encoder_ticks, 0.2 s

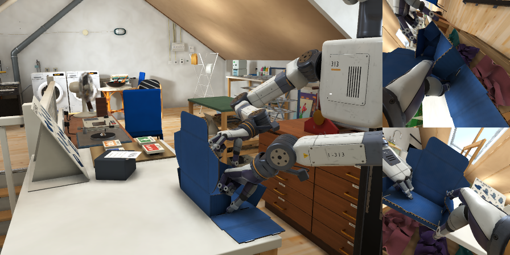R joints 42 48 -74 126 -14 -62 87, 525 -98 926, 51 22 -83, 84 7 54, 96, tips 15 -12 123, 24 107 124, 6 106 125, -10 41 66, -21 39 60. L joints 65 43 -85 95 76 -33 -52, 596 97 865, 52 -2 -86, 2 100 -1, 28, tips 14 -45 123, 21 -110 123, 5 -65 120, -10 -41 64, -21 -39 59. Torso joints 711. Base. Camera 969 810 1264, -34 -91 -22, -93 36 -3
2526,2594,1208,3485,1888,1338,3039,96,15,-12,123,24,107,124,6,106,125,-10,41,66,-21,39,60,2786,2537,1084,3127,2917,1673,1452,28,14,-45,123,21,-110,123,5,-65,120,-10,-41,64,-21,-39,59,711,0,0,2048

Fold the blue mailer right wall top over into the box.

2551,2581,1212,3451,1938,1358,3017,96,15,-12,123,24,107,123,6,107,125,-10,40,67,-21,39,61,2780,2528,1080,3105,2935,1674,1432,13,18,-51,121,21,-108,123,5,-66,121,-10,-40,65,-21,-39,60,710,0,0,2048
